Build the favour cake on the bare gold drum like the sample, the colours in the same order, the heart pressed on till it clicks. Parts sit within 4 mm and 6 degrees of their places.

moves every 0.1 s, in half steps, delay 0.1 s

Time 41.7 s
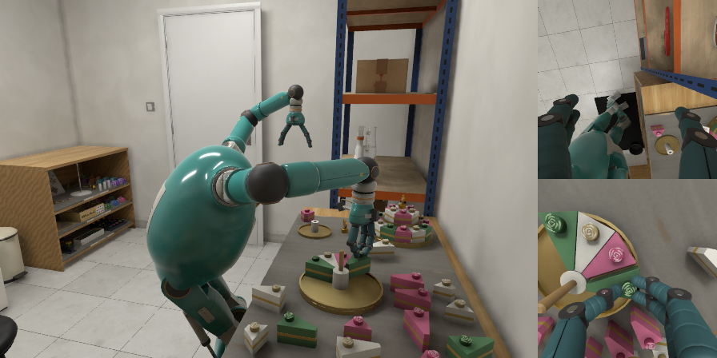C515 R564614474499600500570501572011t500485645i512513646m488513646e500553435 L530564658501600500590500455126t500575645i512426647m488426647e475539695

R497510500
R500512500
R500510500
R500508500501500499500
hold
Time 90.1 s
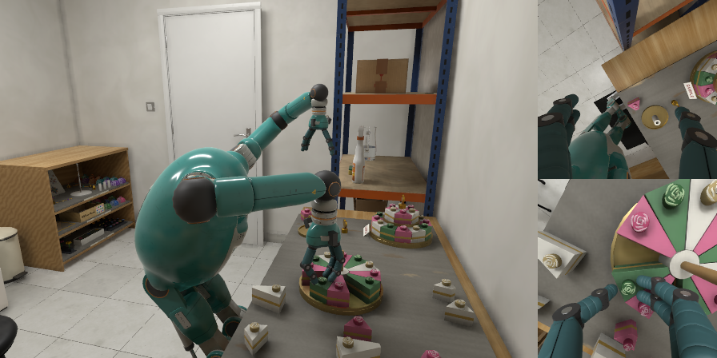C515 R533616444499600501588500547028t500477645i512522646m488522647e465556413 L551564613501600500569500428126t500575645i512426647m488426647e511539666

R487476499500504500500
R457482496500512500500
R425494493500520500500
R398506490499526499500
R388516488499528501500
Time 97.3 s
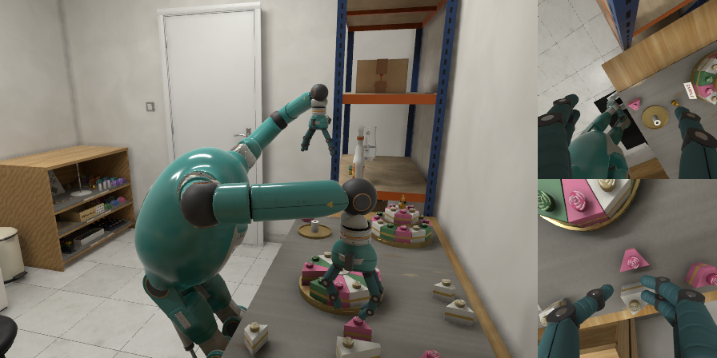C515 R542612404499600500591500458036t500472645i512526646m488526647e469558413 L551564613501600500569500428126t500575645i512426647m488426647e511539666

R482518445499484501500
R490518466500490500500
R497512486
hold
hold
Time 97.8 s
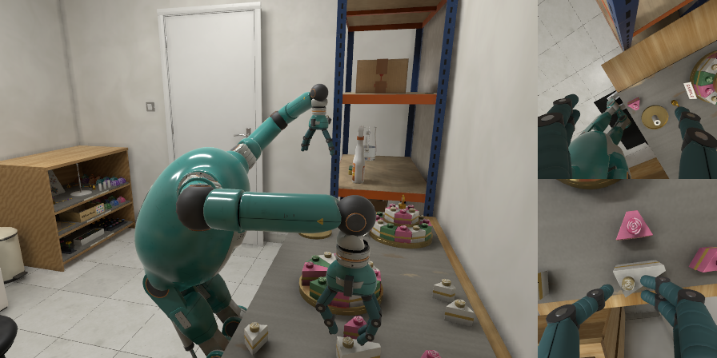C515 R539616393499600501595501468036t500472645i512526646m488526647e467559413 L551564613501600500569500428126t500575645i512426647m488426647e511539666

R499512501497500500500t500503501i500497501m500496500
R497522500t500511501i500489501m500488500
R499522499t500511500i500489500m500488500
R500516500t500512500i500488500m500489500
R501510501t500504499i500496499m500497499
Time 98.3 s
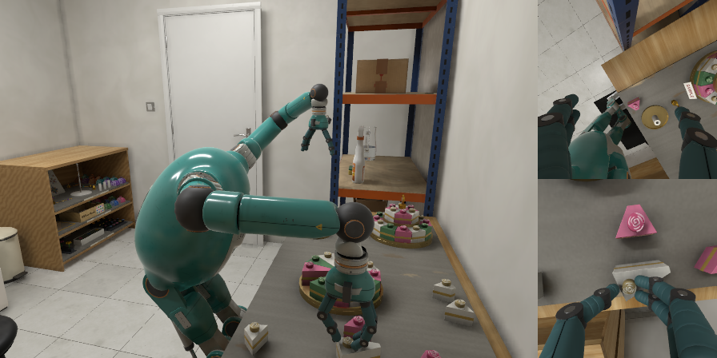C515 R538620393499600499595500468017t500482646i512517647m488516647e466560412 L551564613501600500569500428126t500575645i512426647m488426647e511539666

R501506501t500501500i500497500m500497500
Rt500503499i500498499m500498499
Rt500507498i500496499m500495499
Rt500511496i500494498m500493498
Ri500494498
R500502500
R500500500
R500488500
R500474503
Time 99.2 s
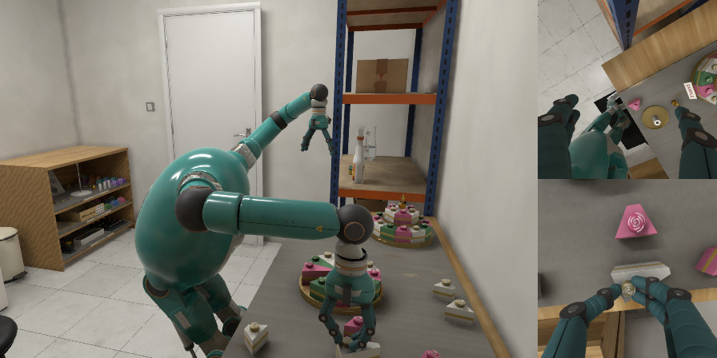C515 R539620393500600499595500468011t500484646i512513646m488513647e466560412 L551564613501600500569500428126t500575645i512426647m488426647e511539666

R496456513
R493442529500496500500
R489434553500492500500
R484438578501490501500
R477450604501488501500
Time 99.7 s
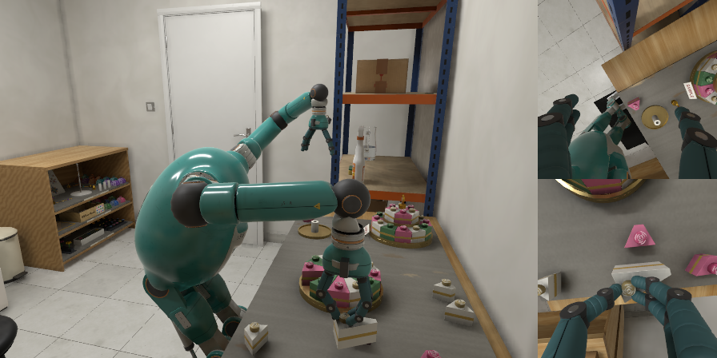C515 R537608400500600499596500470011t500485646i512513646m488513647e464557413 L551564613501600500569500428126t500575645i512426647m488426647e511539666

R473466620500486500500
R473484625500484500500
R473494628501484501500
R475500624501484501500
R477502613501484501500e513492504
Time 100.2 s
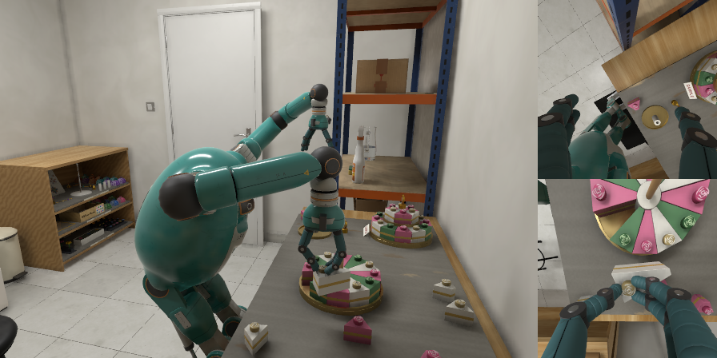C515 R530600431500600498599500484011t500485646i512513646m488513647e459554413 L551564613501600500569500428126t500575645i512426647m488426647e511539666

R481508591504488501500
R487514567503492500500
R493520537
R498522517501498501500
R500514506
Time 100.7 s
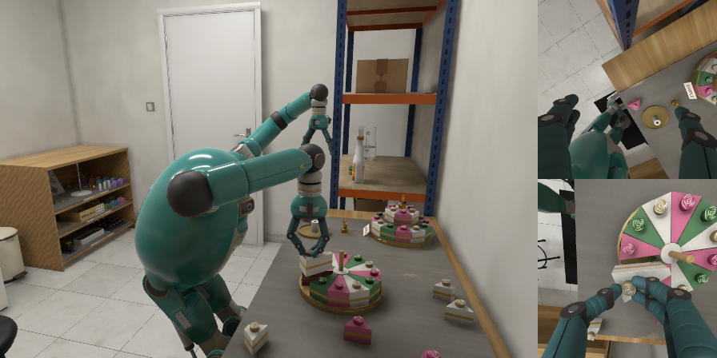C515 R525602453500600499600500493011t500485646i512513646m488513647e463553414 L551564613501600500569500428126t500575645i512426647m488426647e512539666

hold
hold
R500512497500496500500
R501526496500494500500
R503538497500496500500
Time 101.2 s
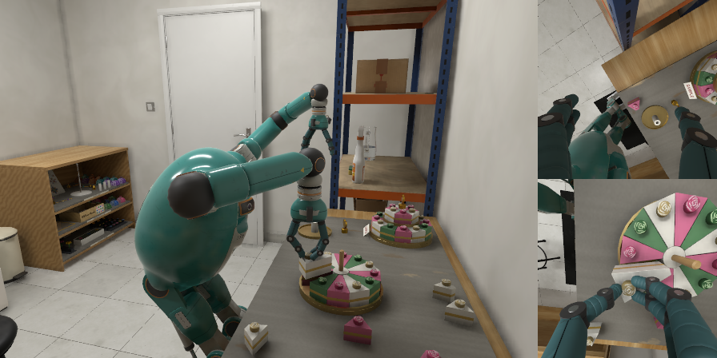C515 R525605453499600499600501495011t500485646i512513646m488513647e463553413 L551564613501600500569500428126t500575645i512426647m488426647e512539666

R504544501
R507536504
R510522504
R507510501
R506506500
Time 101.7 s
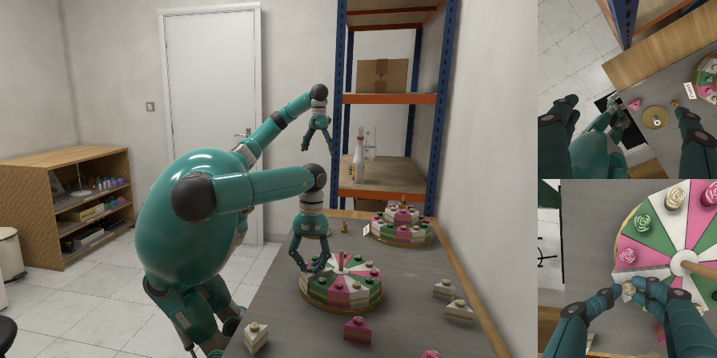C515 R527614454499600499600501496011t500485646i512513646m488513647e464555413 L551564613501600500569500428126t500575645i512426647m488426647e512539666

R503508500
R500510500
R500510500
R500508500
hold
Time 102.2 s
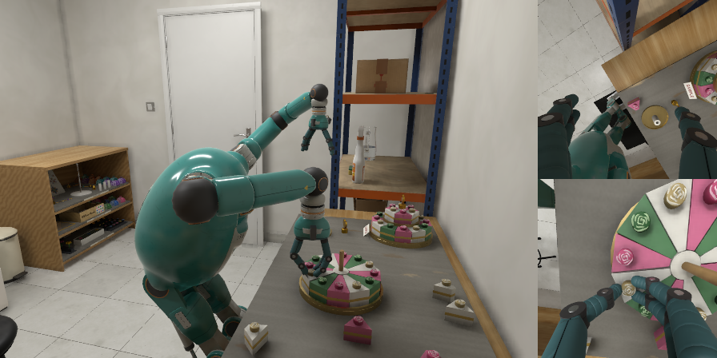C515 R527617454499600499600501496011t500485646i512513646m488513647e465556413 L551564613501600500569500428126t500575645i512426647m488426647e512539666

hold
Rt500507497i500496499m500495498
Rt500502499i500499499m500498499
Rt500499500i500501500m500501500
Rt500498500i500502500m500502500
R500498500t500497500i500503500m500504500
R500496500t500496500i500505500m500505500
R500488503t500489500i500513500m500513500
R502480510t500484500i500517500m500517500
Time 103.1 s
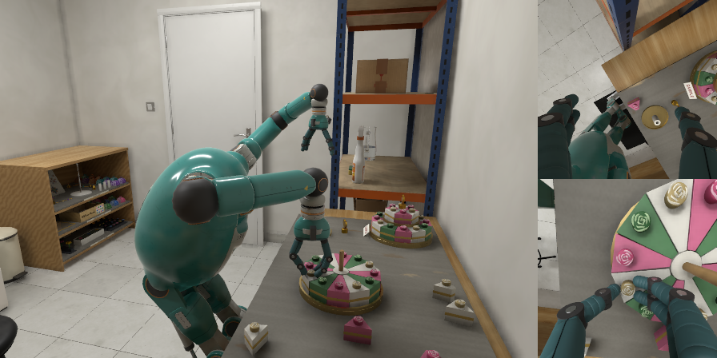C515 R527617454499600499600501496018t500481646i512516646m488516646e465556413 L551564613501600500569500428126t500575645i512426647m488426647e512539666

R505474530t500487500i500513500
R508472554m500508500
R513482583500498500500i500503500
R517494606
R518500621e603502539
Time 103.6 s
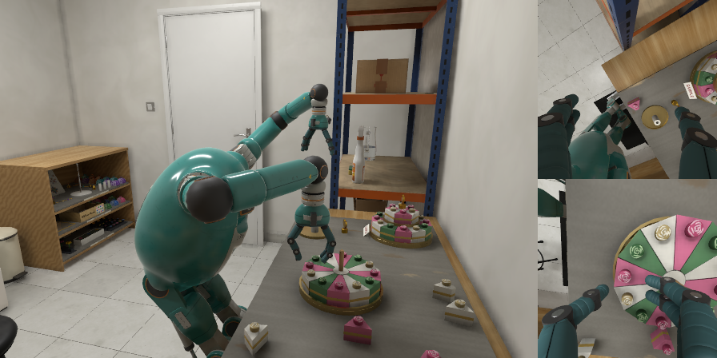C515 R529611465499600499600501497049t500466646i512532646m488533647e474556415 L551564613501600500569500428126t500575645i512426647m488426647e512539666

R519500627e609500553
R520500631e613502567
R519502630e606498580
R519500630
R520498631503498500500
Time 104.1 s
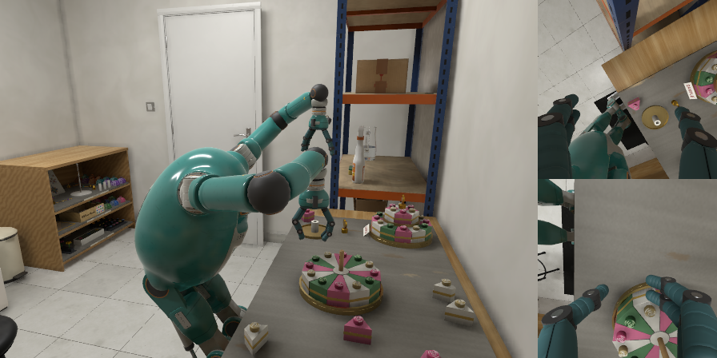C515 R534611499499600499600501497050t500466646i512533646m488533647e504556432 L551564613501600500569500428126t500575645i512426647m488426647e511539666

R519500630
R519500630
R520502628
R519506627e545498616
R515520613e532502604
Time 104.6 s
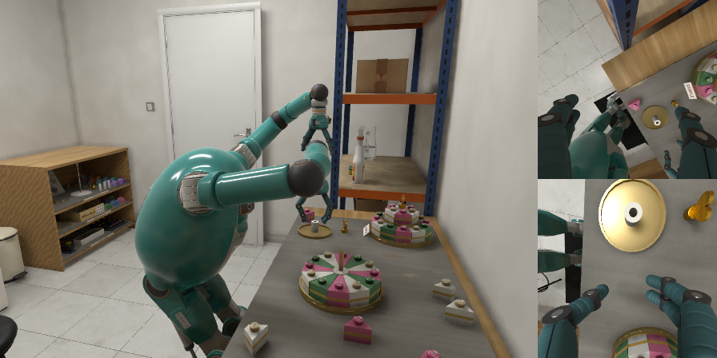C515 R539611534499600499600501498050t500466646i512533646m488533647e525556462 L551564613501600500569500428126t500575645i512426647m488426647e511539666

R513532592
R509532563
R506528538501498499500
R503516517
hold
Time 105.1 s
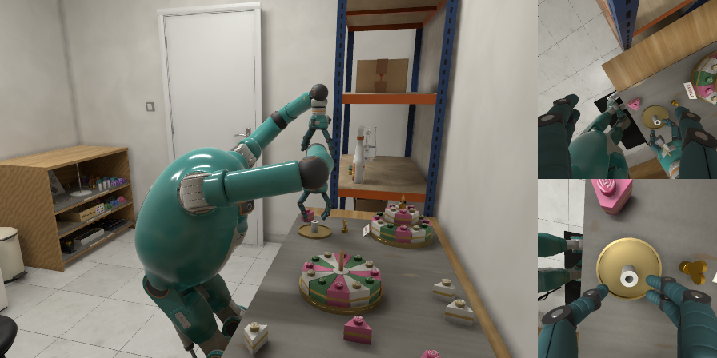C515 R542618556499600499600501498050t500466646i512533646m488533647e531559483 L551564613501600500569500428126t500575645i512426647m488426647e512539666

hold
hold
hold
R500518500t500509500i500492500m500492500
R499536501t500513500i500488500m500488500
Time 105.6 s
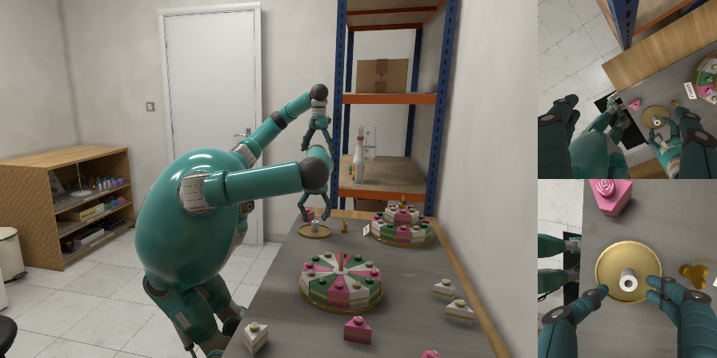C515 R542618557500600500600500499050t500466646i512533646m488533647e531560483 L551564613501600500569500428126t500575645i512426647m488426647e511539666

R499538501t500513499i500488500m500488500
R499526501t500512499i500488500m500488500
R500516500t500506500i500495500m500495500
Rt500505500i500495500m500495500
R500502500499500499500t500502499i500499499m500498499
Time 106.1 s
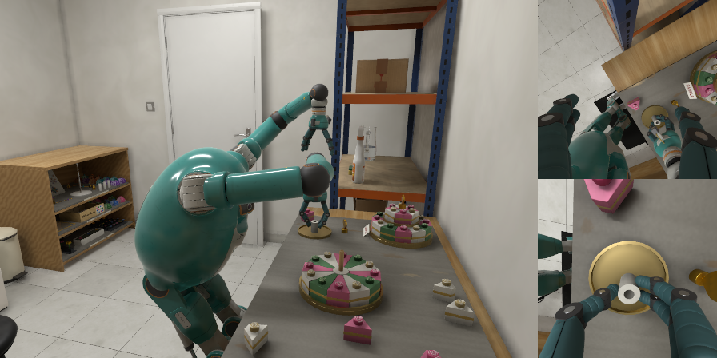C515 R542626557500600500600500499020t500481646i512518647m488519647e532564483 L551564613501600500569500428126t500575645i512426647m488426647e511539666

R500502500t500506497i500496498m500495498
Rt500510496i500493498m500492497
Rt500511496i500493498m500491497
R500500500
R500498497
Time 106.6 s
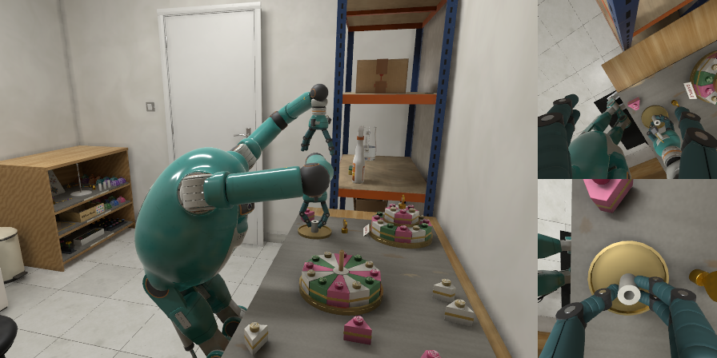C515 R542626557500600499600500499018t500482645i512517646m488518646e532564484 L551564613501600500569500428126t500575645i512426647m488426647e511539666

R501488490
R501478476
R504462452
R504446428e482468431
R505434406e471460413
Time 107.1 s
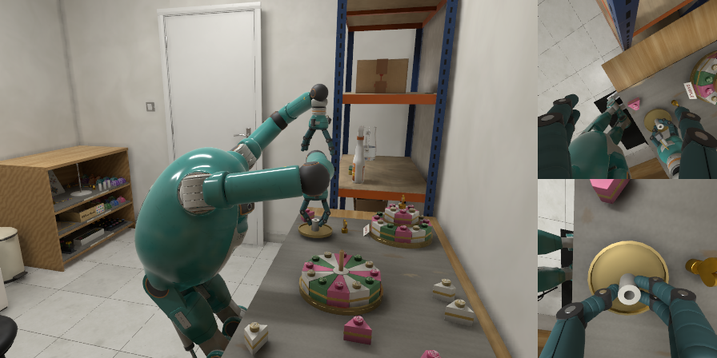C515 R542622552500600499600500499018t500482645i512517646m488518646e531562478 L551564613501600500569500428126t500575645i512426647m488426647e511539666

R505428392
R504426387
R506430385
R506438385
R506446385
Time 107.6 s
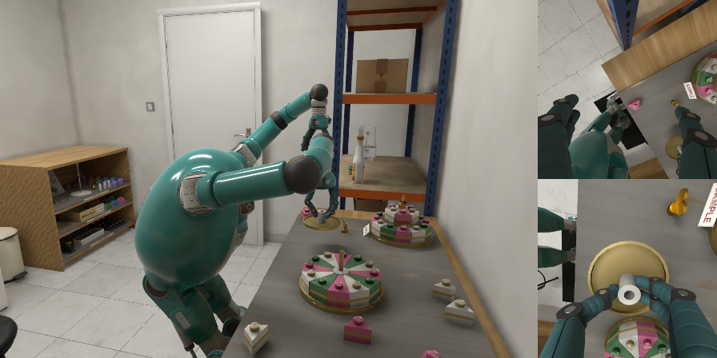C515 R544603523501600500600499499018t500482645i512517646m488518646e520553453 L551564613501600500569500428126t500575645i512426647m488426647e512539666

R506462385e438488426
R506478385e437496430
R506492385e437504436
R506500385
R506502385
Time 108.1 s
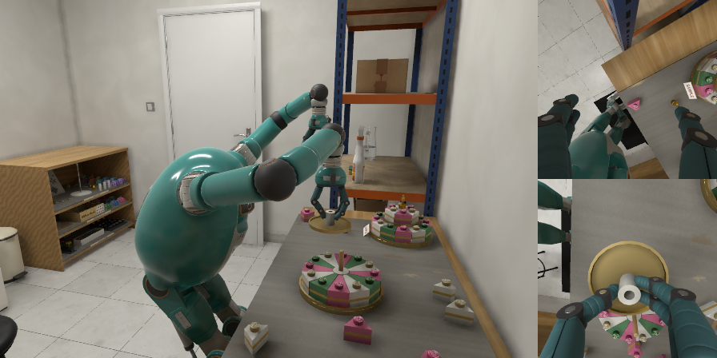C515 R546594492500600500600500499018t500482645i512517646m488518646e503551433 L551564613501600500569500428126t500575645i512426647m488426647e511538667

R506502391
R506502402
R504502419499500501500
R504502443
R502504466
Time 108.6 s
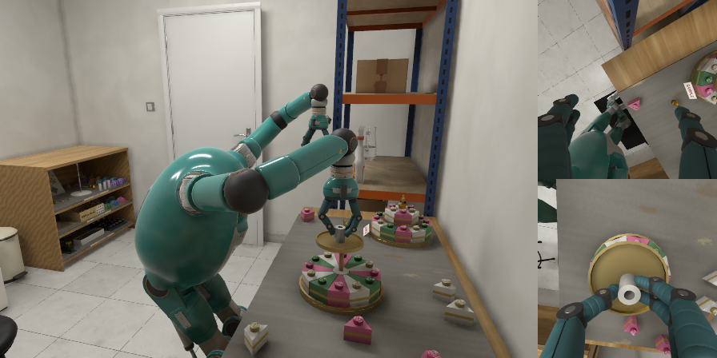C515 R547594464500600500600500499018t500482645i512517646m488518646e489554422 L551564613501600500569500428126t500575645i512426647m488426647e511538667

R499502486
R500500497
hold
hold
hold
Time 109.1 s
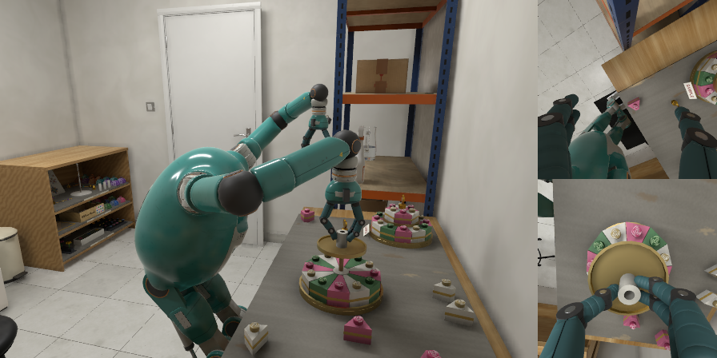C515 R548595459499600499600501499018t500482645i512517646m488518646e487554421 L551564613501600500569500428126t500575645i512426647m488426647e511538667

R500502500500500497500
hold
R501506499
R501512499
R500516500
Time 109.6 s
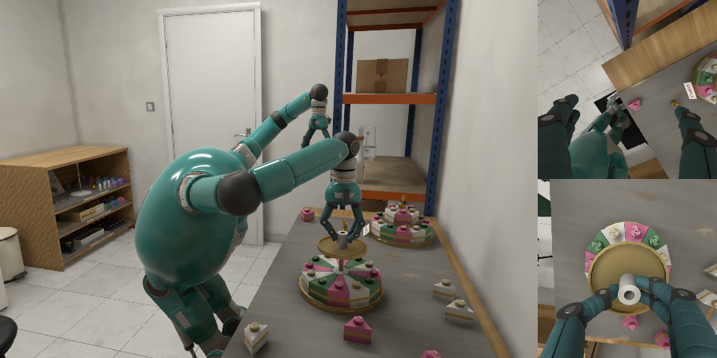C515 R548596459501600499600499499018t500482645i512517646m488518646e486555420 L551564613501600500569500428126t500575645i512426647m488426647e511538666

R500520500
R500528500
R500536500
R500540500e491504495
R500540500
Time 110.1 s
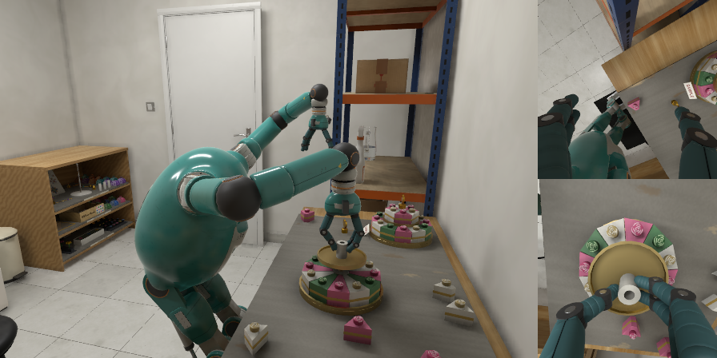C515 R548604459501600499600499499018t500482645i512517646m488518646e486557419 L551564613501600500569500428126t500575645i512426647m488426647e511538667

R500534500
R500526500
R500518500
R500512500
R500506500
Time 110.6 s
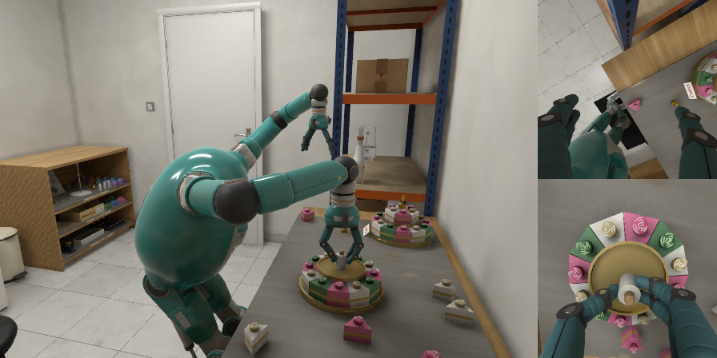C515 R548611459501600499600499499018t500482645i512517646m488518646e485558419 L551564613501600500569500428126t500575645i512426647m488426647e511538666

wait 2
Rt500505498i500497499m500496499
R500498500t500499500i500499500m500499500
Rt500498500i500502500m500502500
Rt500498500i500503500m500503500
R500498500t500497500i500504500m500504500
R500494500t500494500i500506500m500506500
R500480500t500494500i500506500
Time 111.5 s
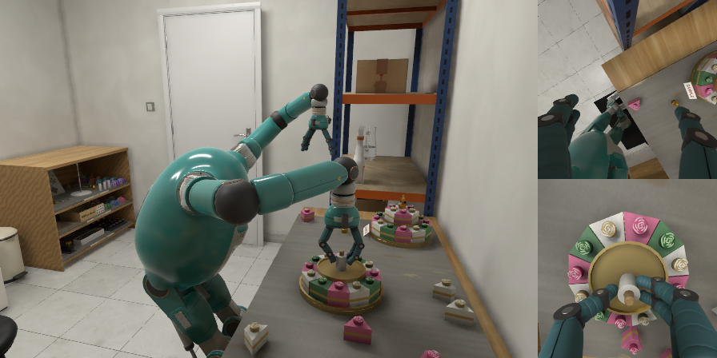C515 R548611459501600499600499499026t500478645i512521646m488522647e485559419 L551564613501600500569500428126t500575645i512426647m488426647e511538666

R500464500m500503500
R499450499
R494448495500496500500
R481464482500488500500
R466484469500480500500
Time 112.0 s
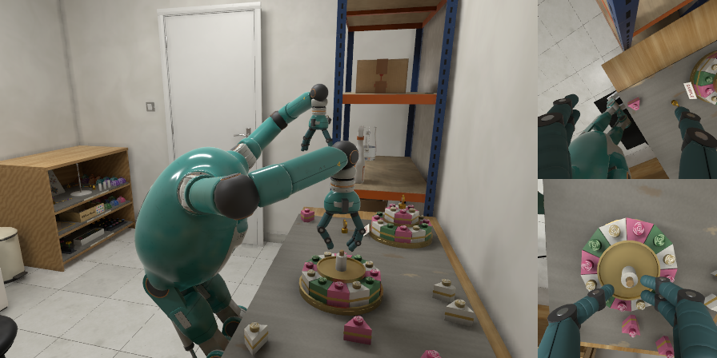C515 R547600458501600499600499501035t500473645i512526646m488526647e485556419 L551564613501600500569500428126t500575645i512426647m488426647e511538666

R449496452500470500500
R434498436501460501500
R424500426501454501500
R421500424499450501500
R419500422499448501500
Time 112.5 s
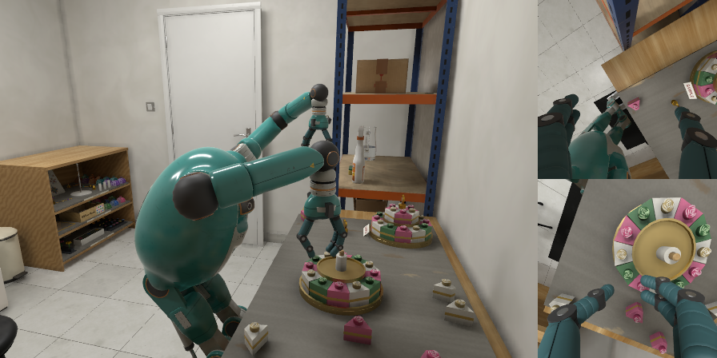C515 R531599443501600500594499535035t500473645i512526646m488526647e465554414 L551564613501600500569500428126t500575645i512426647m488426647e511538667

R421502424500450500500
R421512424499450501500e400488511
R421526424499448501500e406492516
R422540422500448503500e413494520
R421552424499450501500
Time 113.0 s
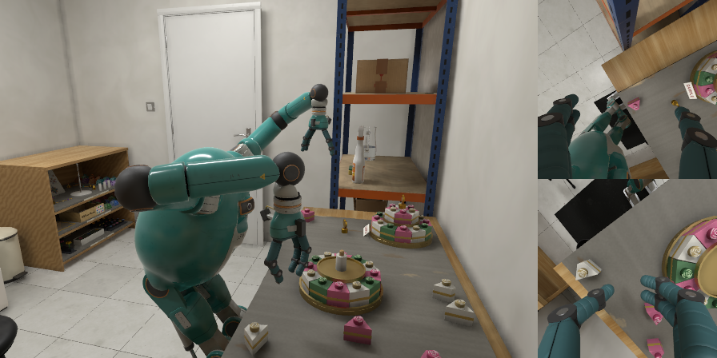C515 R509603421500600500567499574035t500473645i512526646m488526647e437550415 L551564613501600500569500428126t500575645i512426647m488426647e511539666

R431556433499456501500
R444552445500464500500
R462542462500474500500
R477530478499484501500
R488516489
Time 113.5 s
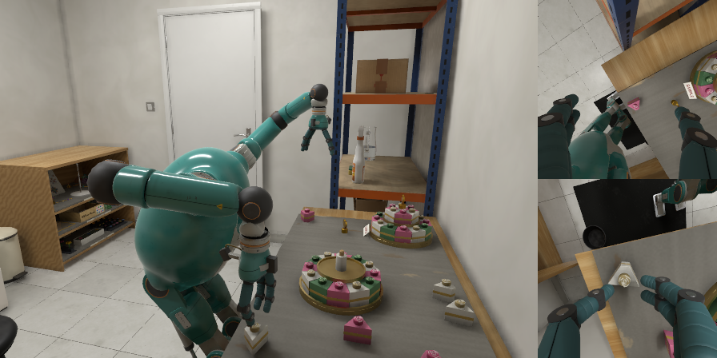C515 R494616407500600501540499592035t500473645i512526646m488526647e421549421 L551564613501600500569500428126t500575645i512426647m488426647e511539666

hold
hold
hold
R501510501t500508500i500492500m500491500
R501522501499500499500t500512500i500489500m500488500
R500522500t500512500i500489500m500488500
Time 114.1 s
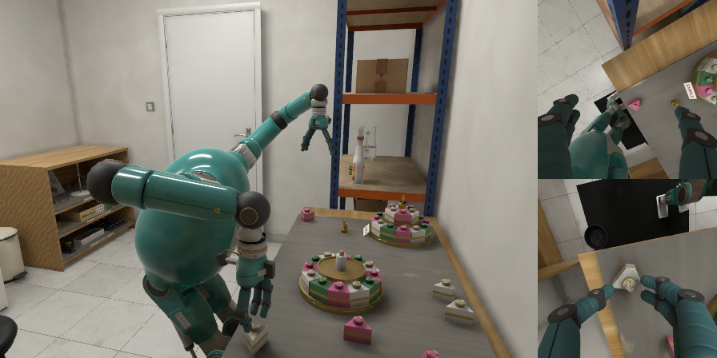C515 R493618406499600500538500592032t500475645i512524646m488524647e421548421 L551564613501600500569500428126t500575645i512426647m488426647e511539666

R500514500t500501500i500499500m500498500
R500510500t500504498i500496499m500496498
R500508500t500507497i500494498m500494497
Rt500506498i500495499m500495499
Rt500506498i500496499m500495499
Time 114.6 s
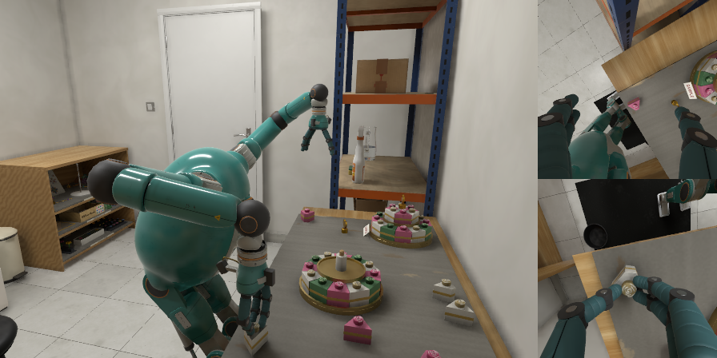C515 R493622406500600500538500592012t500485644i512515646m488514646e421548421 L551564613501600500569500428126t500575645i512426647m488426647e511539666

Rt500506498i500496499m500495499
R500502500t500507498i500495499m500494499
R500500500
R501498501m500495498
R506490505500508500500
R513478515500520500500t500508497m500494498
R525464529500538500500e512504492
R537454543500554500500e525506488
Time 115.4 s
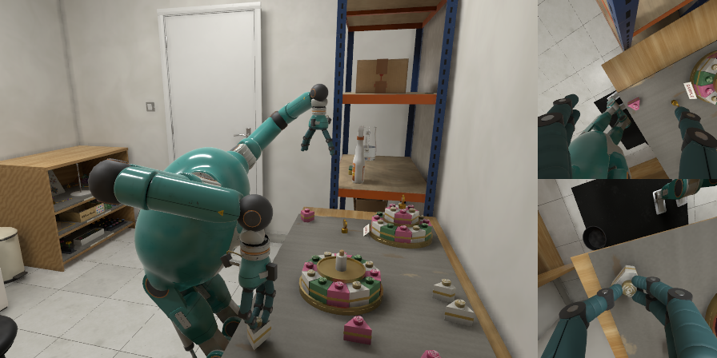C515 R495619408500600500548500588011t500486645i512514646m488513646e422548421 L551564613501600500569500428126t500575645i512426647m488426647e511539666

R550446555501572499500
R557444564501584499500
R561448570500590500500
R559456569501590501500
R560472567503590500500
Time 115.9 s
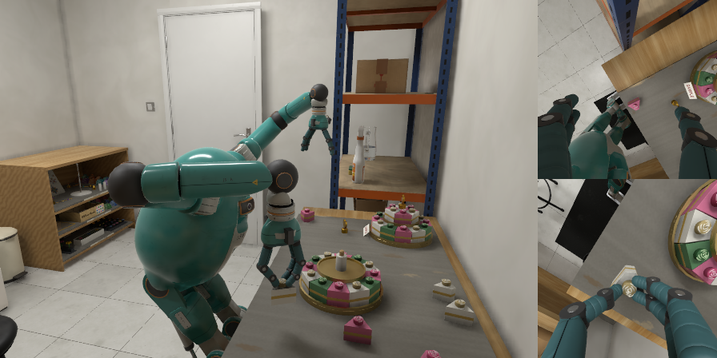C515 R509604425500600499594501535011t500486645i512514646m488513646e433549416 L551564613501600500569500428126t500575645i512426647m488426647e511539666

R560486567501592499500
R559496569500592500500
R561498570500592500500
R560500567500590500500
R559502566500588500500e587512507
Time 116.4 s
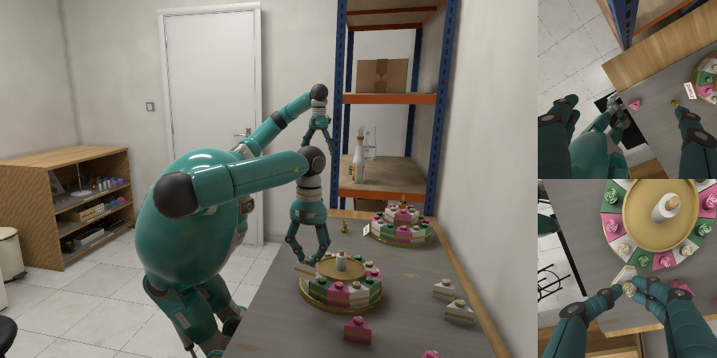C515 R525601443499600499588501452011t500486645i512514646m488513646e456553413 L551564613501600500569500428126t500575645i512426647m488426647e511539666

R552502559501578499500e575504513
R544502549500566497500e561504513
R529504533499546499500
R516504521500528500500
R506500508
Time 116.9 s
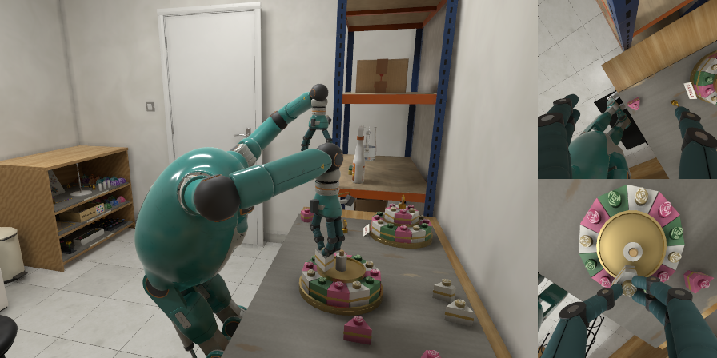C515 R537602457499600499546499411011t500486645i512514646m488513646e475556416 L551564613501600500569500428126t500575645i512426647m488426647e511539666

R501500501501504499500
hold
R500500500
hold
R506506500500498500500
R510510501
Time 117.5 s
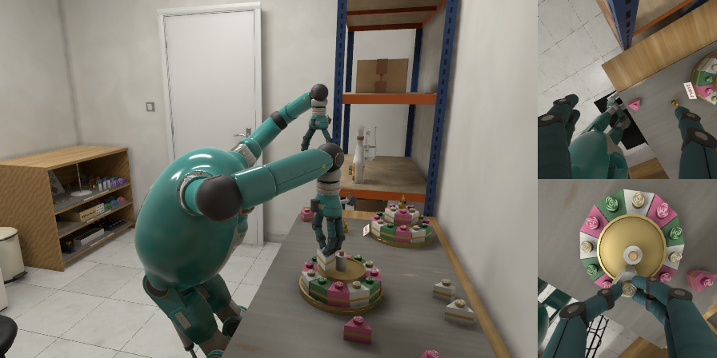C515 R538602457500600500543500410011t500486645i512514646m488513646e476556416 L551564613501600500569500428126t500575645i512426647m488426647e511539666

R510510501
R507508501
R503510500
R500510500
R499510499
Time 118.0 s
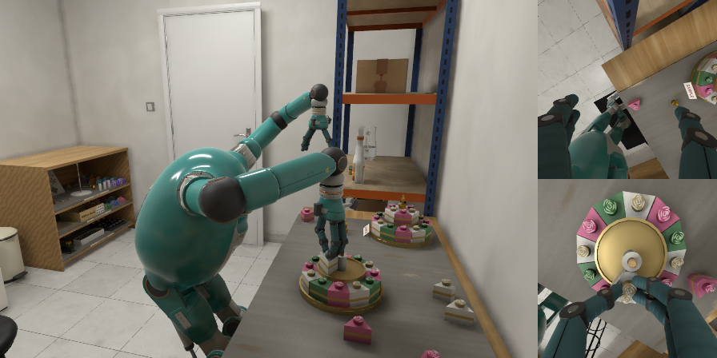C515 R539605457500600500544500410011t500486645i512514646m488513646e478557416 L551564613501600500569500428126t500575645i512426647m488426647e511539666

R499508499
hold
R500502500
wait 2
Rt500504499i500497499m500497499
R500500500t500501500i500499500m500499500
Rt500498500i500502500m500502500
Rt500497500i500503500m500503500
R500498500t500496500i500504500m500504500
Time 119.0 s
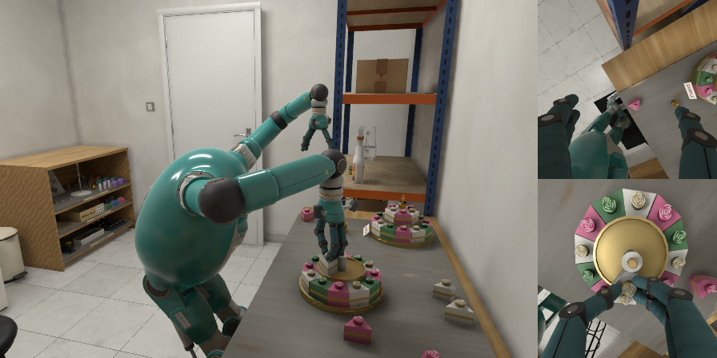C515 R539606457500600500544500410014t500484645i512515646m488515647e478557416 L551564613501600500569500428126t500575645i512426647m488426647e511539666

R500496500t500492500i500509500m500509500
R500488500t500491500i500509500m500510500
R500480500499498501500
R503474491499492501500
R505476477500484500500t500498500
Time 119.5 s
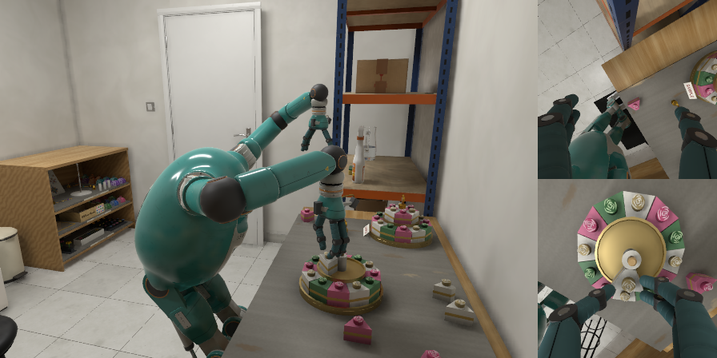C515 R539603457499600499545500411033t500474645i512525646m488525647e478557416 L551564613501600500569500428126t500575645i512426647m488426647e511539666

R508486453500470500500
R512496432500456500500
R517504412500444500500
R519512397500434500500
R520530393500428500500
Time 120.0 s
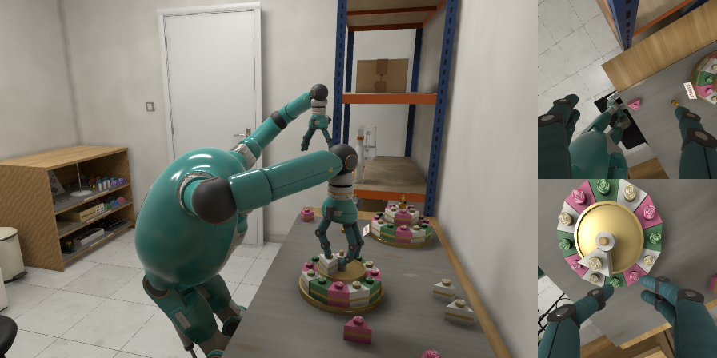C515 R543601440499600500575500434036t500473645i512526646m488526647e475557415 L551564613501600500569500428126t500575645i512426647m488426647e511539666

R522546395500428500500
R519556406499436499500e500510497
R514558423499448499500
R509546446499464499500
R506534467497476500500
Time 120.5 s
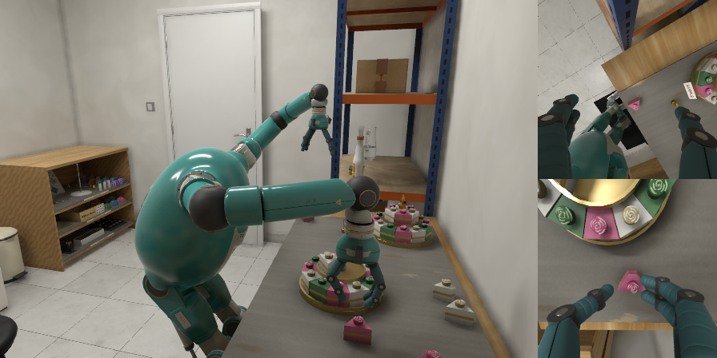C515 R547614415499600500599501484036t500473645i512526646m488526647e473560414 L551564613501600500569500428126t500575645i512426647m488426647e511539666

R504518487
hold
hold
R500498500
R500500500t500504500i500496500m500496500
R500512500t500511500i500488500m500488500
